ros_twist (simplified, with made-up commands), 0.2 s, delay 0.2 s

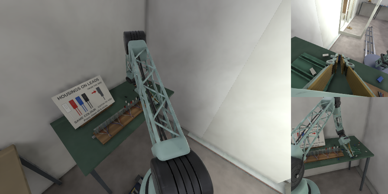R 510 -582 30, -73 -23 -64, -30 95 0, 10. Camera 35 145 820, 49 -58 -65, -76 -64 0

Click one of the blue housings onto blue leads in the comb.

twist: {linear: {x: 0.021, y: 0.009, z: 0.075}, angular: {x: 0.46, y: 0.07, z: 0.42}}
gripper: {position: 0.000}
